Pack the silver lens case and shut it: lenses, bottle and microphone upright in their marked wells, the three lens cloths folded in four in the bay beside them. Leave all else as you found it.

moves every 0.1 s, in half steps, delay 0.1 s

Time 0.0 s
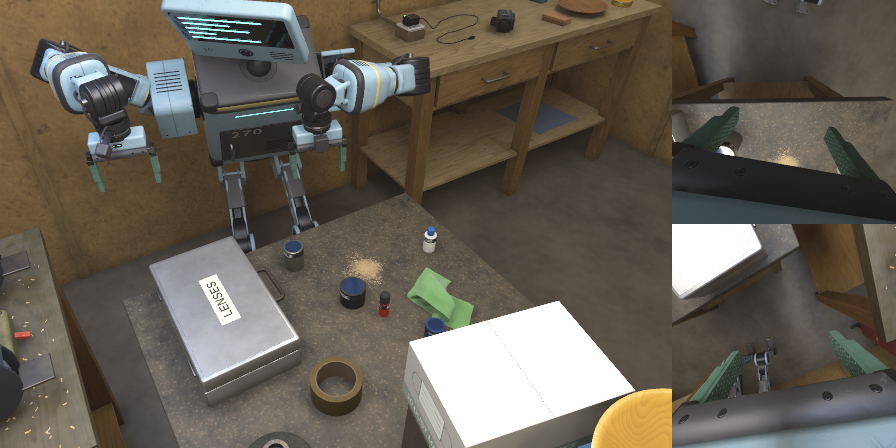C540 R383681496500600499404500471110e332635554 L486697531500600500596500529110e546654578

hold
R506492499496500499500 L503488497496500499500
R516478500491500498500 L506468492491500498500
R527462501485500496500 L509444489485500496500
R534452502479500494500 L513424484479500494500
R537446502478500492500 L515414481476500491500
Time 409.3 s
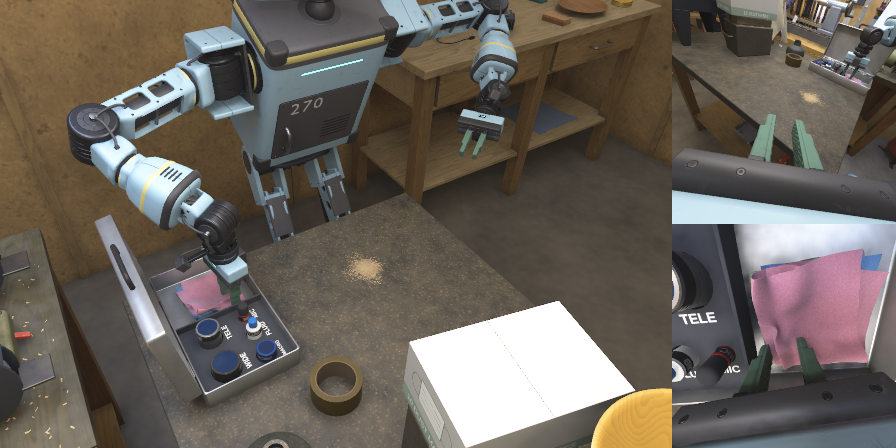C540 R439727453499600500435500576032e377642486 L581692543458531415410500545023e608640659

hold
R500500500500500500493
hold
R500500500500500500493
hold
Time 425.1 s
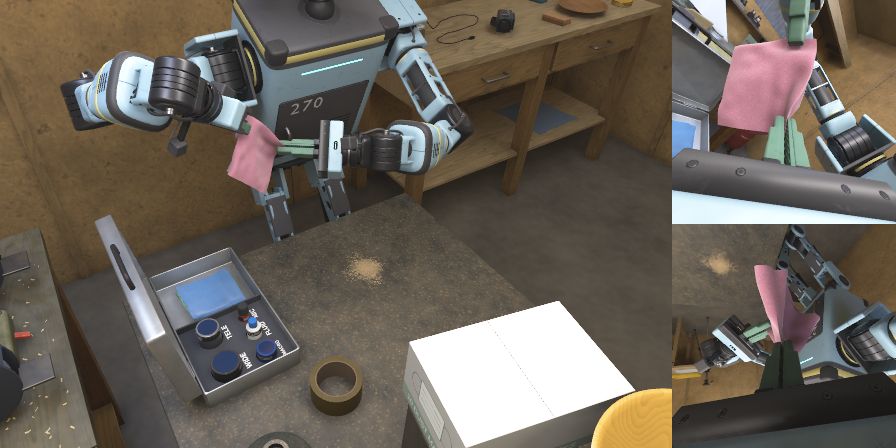C540 R455632474533571563411500546002e382624484 L467650488400496503505443582002e567674546

hold
hold
hold
L500500500500500500504
hold
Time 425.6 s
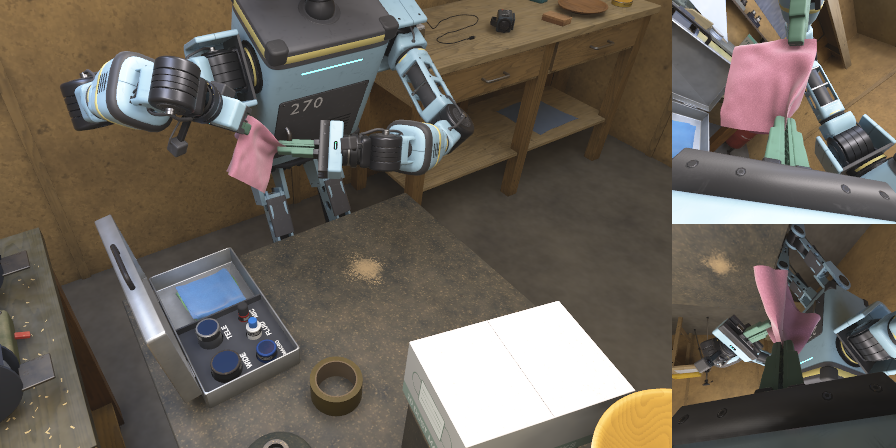C540 R455632474533571563411500546002e382624484 L467650488400496503505443582002e567674546

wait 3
R503502503500502500500 L504496501498500493500
R507506504500506500500 L509490502497498487500
R513508506501508498500 L513482500495496483500
R518510507501510498500 L517480501495496481500
R521512506501510498500 L522478502495496478500
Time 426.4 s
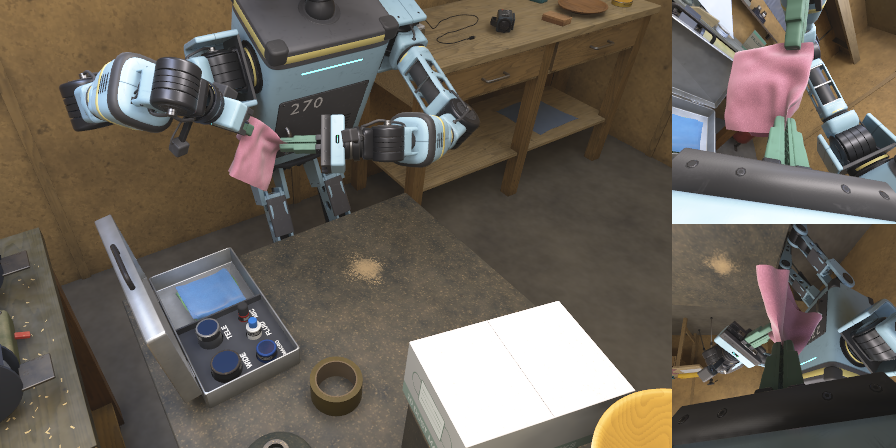C540 R457633475535570562413500550002e381624485 L469648489400504501499445583002e571669545

R522512508503510497500 L523476503493496477500
R522512508503512497500 L525476505493496474500
R522514508503514497500 L526478503493496471500
R522514508503514497500 L526480503493496471500
R522514508501514498500 L526484503493494471500
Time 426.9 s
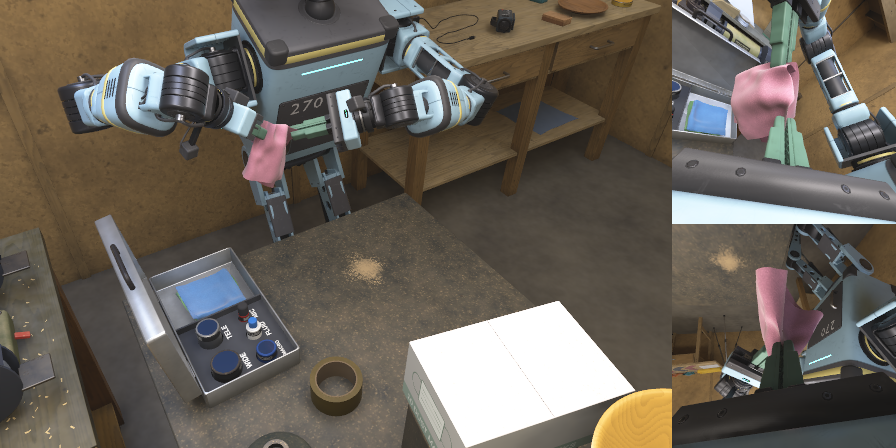C540 R463636477543568559419501559002e380626485 L475642489404527496483452586002e579652545

R523514506501514498500 L527486504493494471500
R523514506503514497500 L528486507491494470500
R521514506503514497500 L529488506492496468500
R521514506503514497500 L527490504492496468500
R523512506503514497500 L529490506493494471500
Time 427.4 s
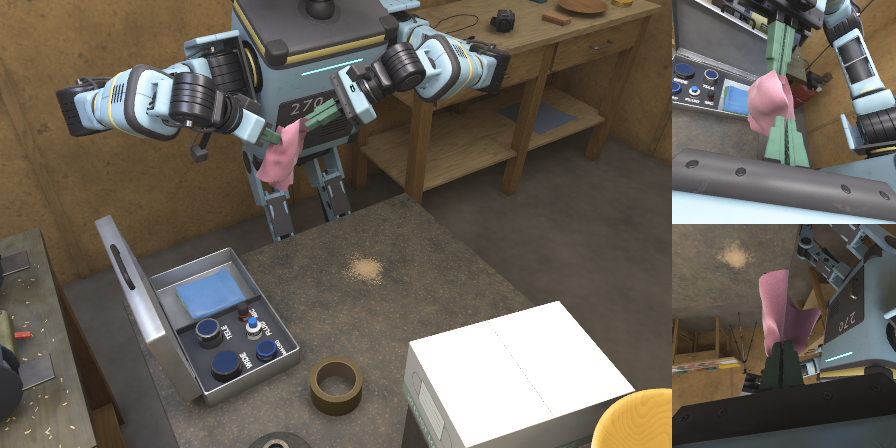C540 R469640479552566554428501569002e378628487 L483639491416553489467466588002e583633547

R523512506503514497500 L531490507493494471500
R522514508501514498500 L531490507493496471500
R522514508501512498500 L532492505494496472500
R522514508503512497500 L533494507493494474500
R521516506503512497500e496498505 L533494507493494474500e501452521
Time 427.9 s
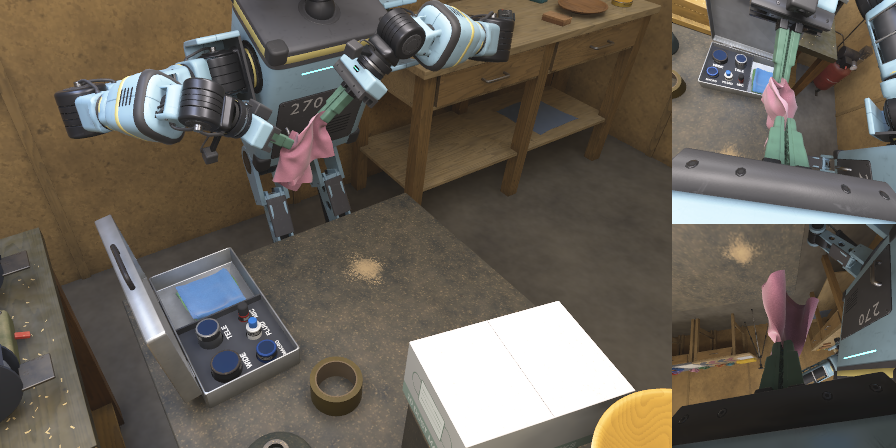C540 R475644481560564548437501578002e376630487 L491636492434572481456482588002e584619551

R519514505501512498500 L529496508495496478500e499458517
R519510505501510498500 L526496506495498481500
R515510504501508498500 L523498503495498481500
R509508502502508501500 L517500504497496485500
R504504501 L507498504498498490500
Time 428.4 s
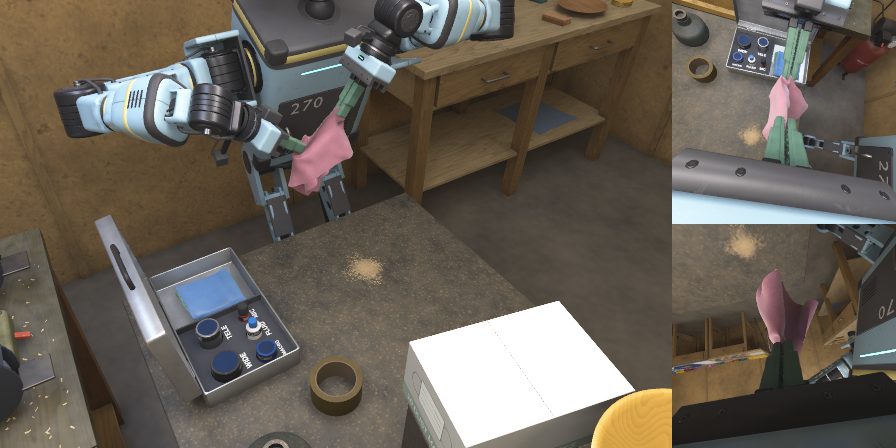C540 R481647482566562543445501583002e375630488 L499635494451583474450497587002e584609556

hold
R498502499500500500500 L501498498500500500500
hold
hold
R500500500
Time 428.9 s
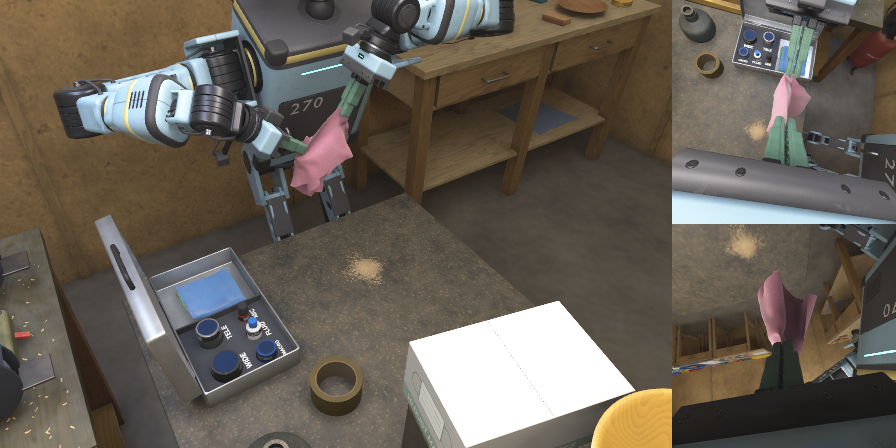C540 R481648483567562542446500584002e375630488 L500635494455585473449500586002e584607556

hold
hold
hold
hold
hold
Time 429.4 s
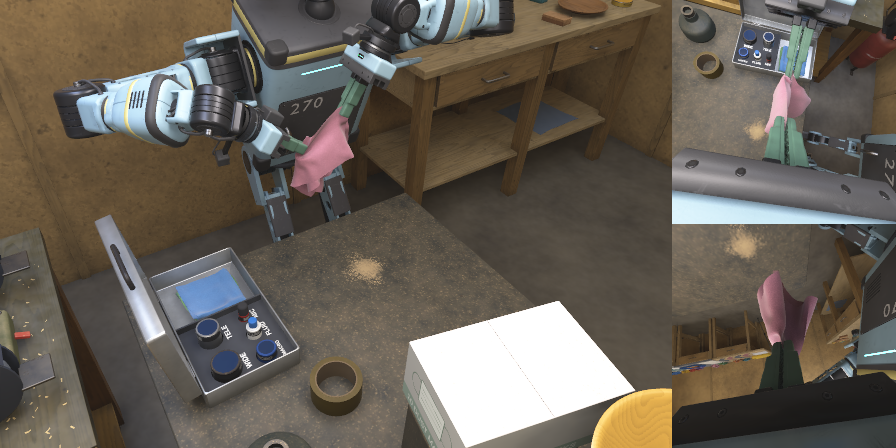C540 R481648483567562542446500584002e375630488 L500635494454585473449500586002e584607556

hold
hold
hold
hold
hold
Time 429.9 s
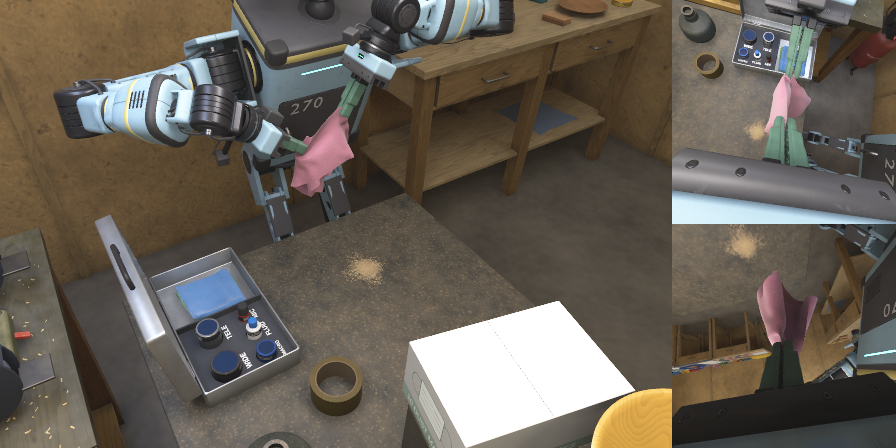C540 R481648483567562542446500584002e375630488 L500635494454585473449500586002e584607556

hold
hold
hold
hold
R498500499500500500540
R498500499500500500540
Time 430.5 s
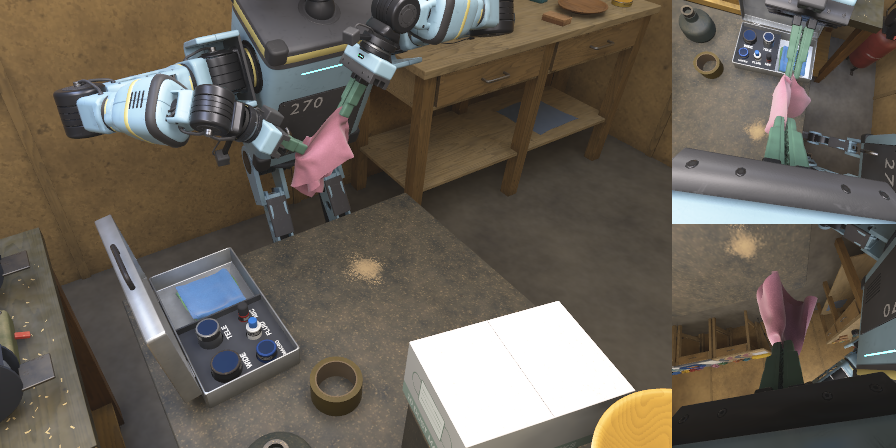C540 R481648483567562542446500584002e375630488 L500635494454585473449500586002e584607556

R500500500500500500539
hold
hold
hold
hold
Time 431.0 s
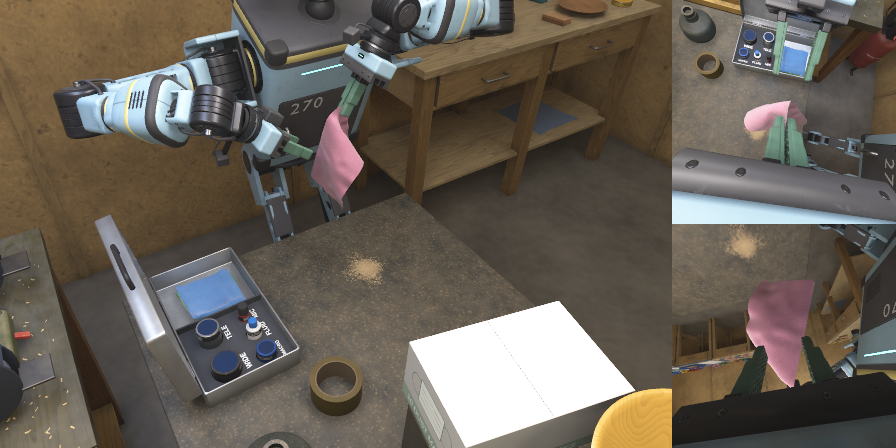C540 R481648483567561542446500584045e375630488 L500635494454585473449500586002e584607556

hold
hold
hold
hold
hold
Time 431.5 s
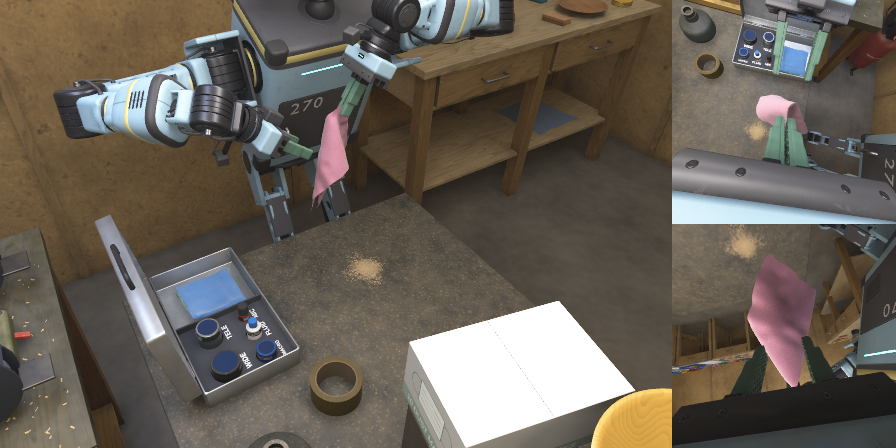C540 R481648483567561542446500584045e375630488 L500635494454585473449500586002e584607556

hold
hold
R491506492500500500515 L503500503501500498500
R481512485503500497500 L506502505502500494500
R475518477502502494500 L509500505504500493500
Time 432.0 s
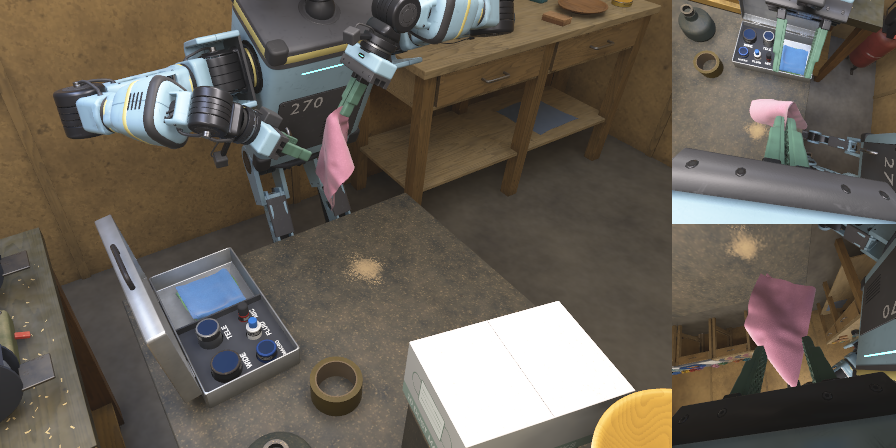C540 R480648481567561542446500584053e375630489 L500635494455585474449500586002e584607556

R473524476502502494500 L512500504505500491500
R482534480505500494500 L516500505505500491500
R494542488506500492500 L521498506505500491500
R502550494505502491500 L521498506508500491500
R505556497504502493500 L519498508508500491500
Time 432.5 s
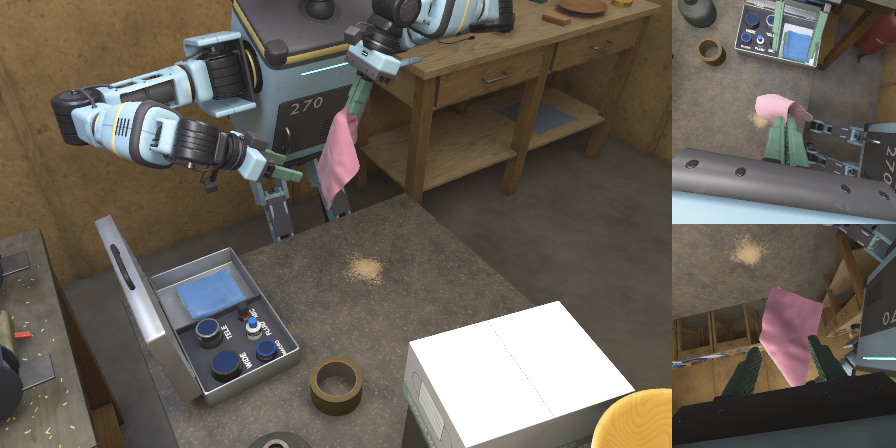C540 R475657476571555544447500585060e371635491 L505635496462590477450501586002e583605557

R508560499506502492500 L518500507506500489500
R510562500506502492500 L519500505506500489500
R512562502505500491500 L519500505506500489500
R513560503505500491500 L521498506506500489500
R515558507504502493500 L521498506506500489500
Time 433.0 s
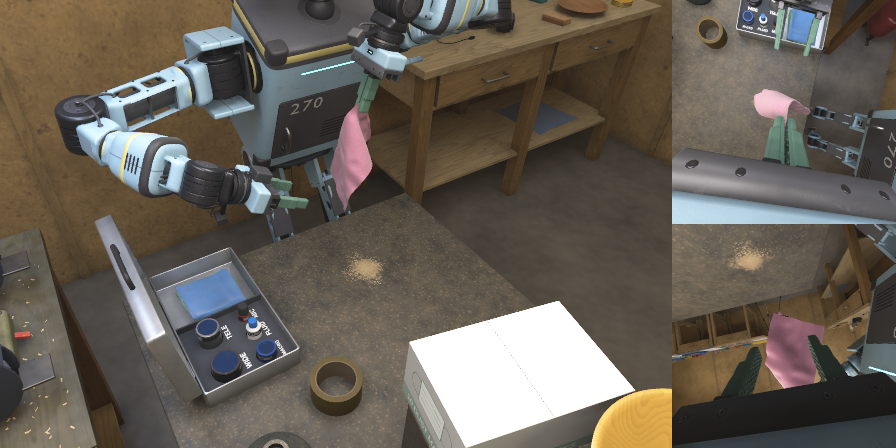C540 R479676477576546546448500585060e371641491 L511635498472595484450500586002e581602557

R516554508504502493500 L518498507506500489500
R517548511505502494500e516508487 L516500505506500489500
R517542511505502494500 L515500504505500491500
R515532510502502494500 L513500503504500493500
R511524509503500497500 L510498503504500495500
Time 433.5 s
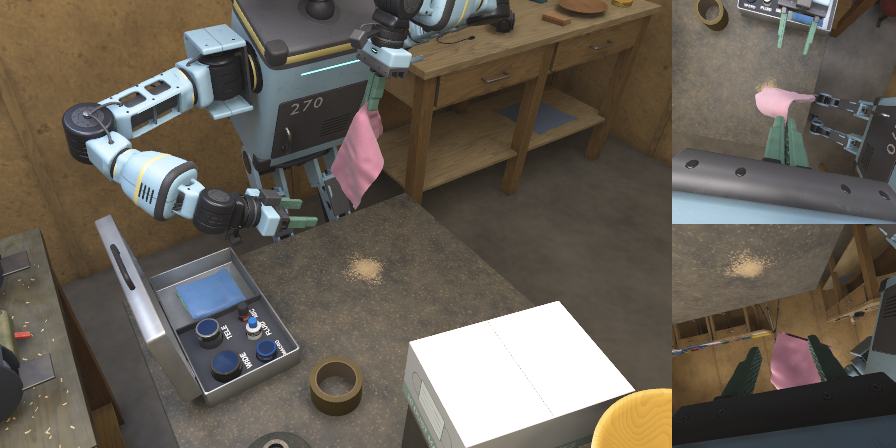C540 R483687479579540546449500586060e374643488 L515635499480597488450500586002e580600558

R506512505503500497500
hold
hold
hold
hold
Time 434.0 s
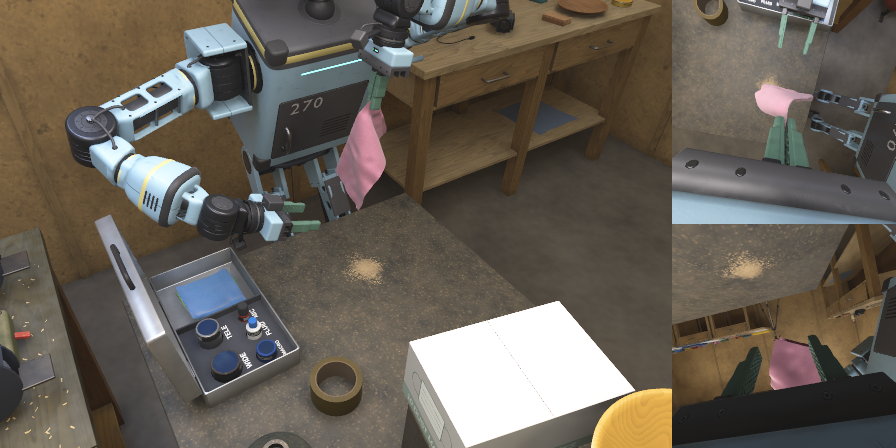C540 R484690480580537547450500586060e375645487 L515634499482598490450500586002e580600558

hold
hold
hold
hold
hold
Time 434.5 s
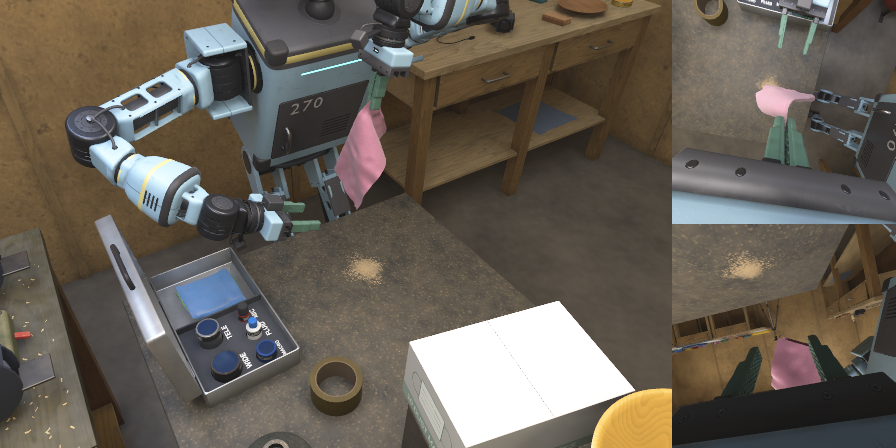C540 R484690480580538547450500586060e375645487 L515634499482598490450500586002e580600558

hold
hold
hold
hold
hold
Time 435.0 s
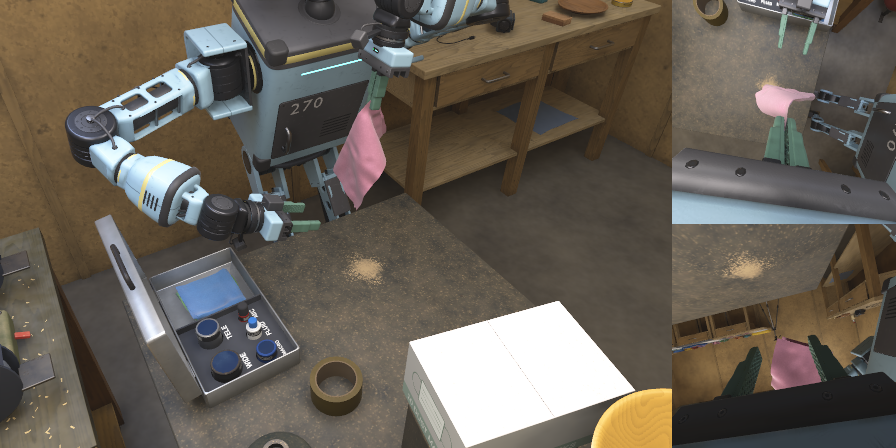C540 R484690480580538547450500586060e375645487 L515634499481598490450500586002e580600558

hold
hold
hold
hold
hold
R503498500500500500493 L503502500500494500500
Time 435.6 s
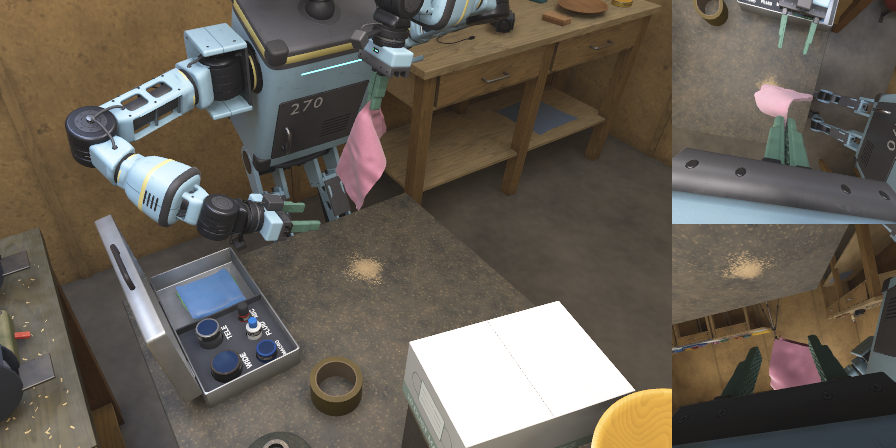C540 R484690480580538547450500586060e375645487 L515634499481598490450500586002e580600558

R506496499500502500500 L504502498500490500500
R508492499500504500494 L507502495498486499500
R510490500500504500500 L509504495498484499500
R512488502500504500500 L509504495500484500500
R513488500500506500500 L511504493500482500500
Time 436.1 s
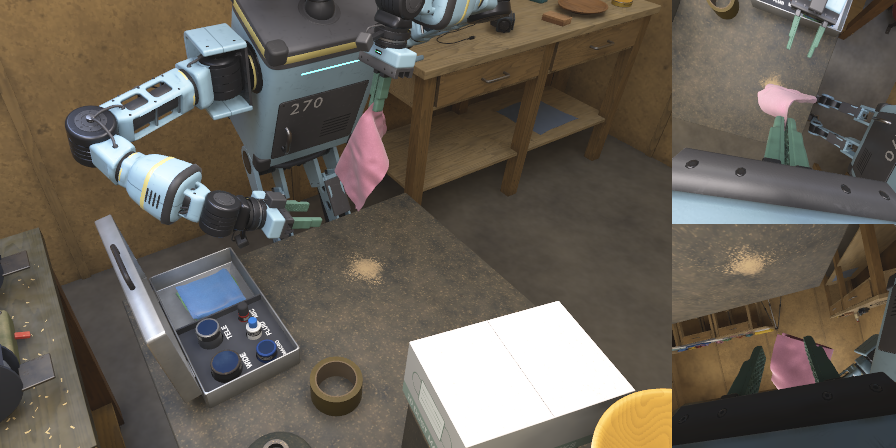C540 R486688480581538545452500588050e375644487 L517635498483598487440500580002e580599558

R514488499500506500500 L511504493500480500500
R514490499500506500500 L511504496500480500500
R514490501500504500500 L512504494500480500500e501490508
R514492501500506500500 L511504493500478500500
R516492500500506500500 L511504493500476500500
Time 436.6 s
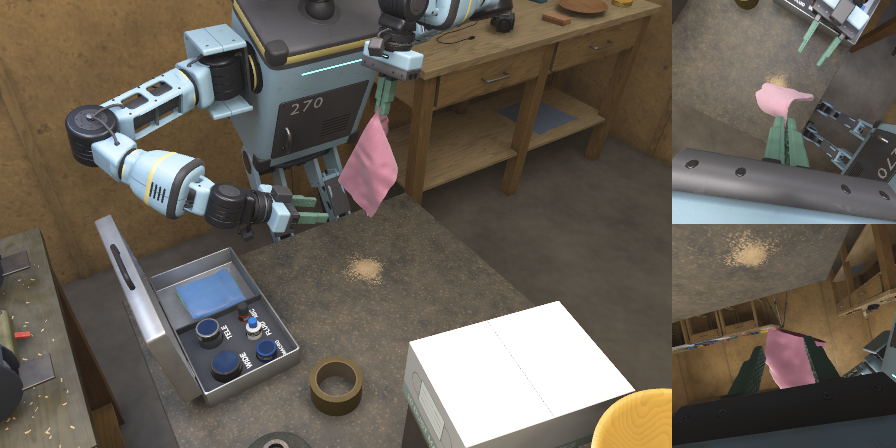C540 R490685480584538540457500590050e376644487 L520636496486598484425500566002e581597560

R516492500500506500500 L511506493500476500500
R516494500500506500500 L511504493500476500500
R516494500500506500500 L512504494500476500500
R517494501500508500500e501504498 L512504494500476500500
R517494501500506500500e501508498 L512504494500476500500
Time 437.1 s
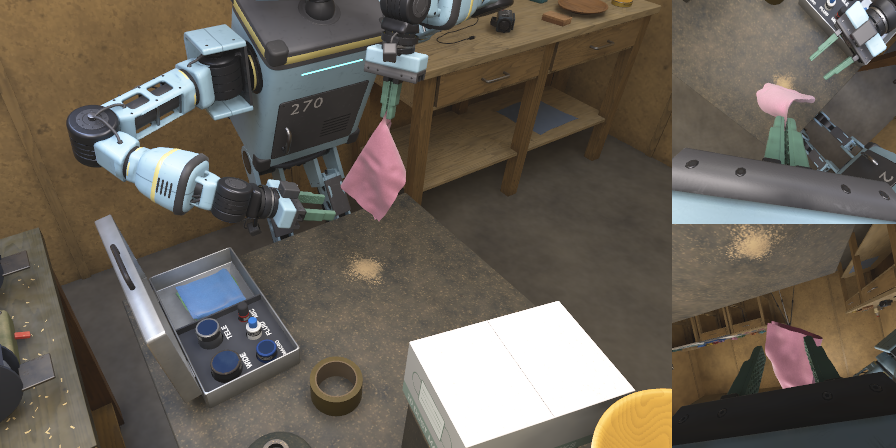C540 R494683480586538535462500592050e377643486 L523638495490598482413500549002e581596561

R516496500500506500500e505508497 L511504493500476500500
R516496500498506499500e505504497 L511504493500476500500
R517496501500506500500 L511506493500476500500
R517494501500506500500 L511504493498478499500
R517496501500506500500 L511506493500478500500
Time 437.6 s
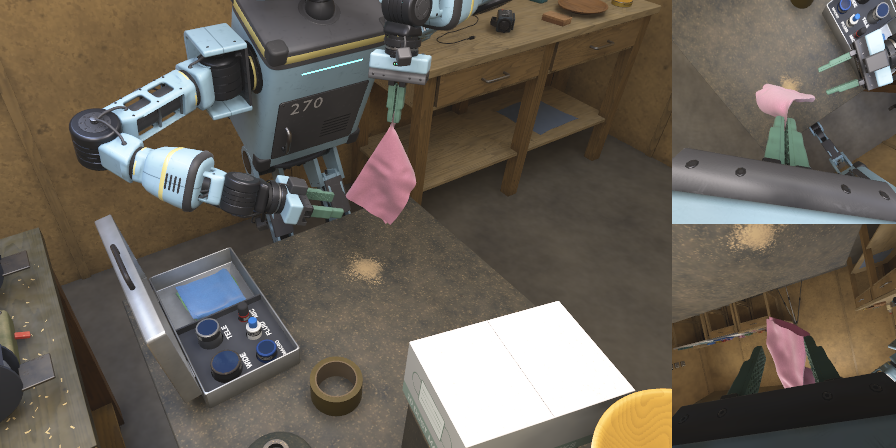C540 R499682480588538530467500594050e379644485 L526639493494598480404500528002e580595562

R517496501500506500500 L511504493500480500500
R518496500500506500500 L512504494500480500500
R518498500500506500500 L512504494500482500500
R516498500500504500500 L511504493500484500500
R514500501500504500500 L509504495500484500500
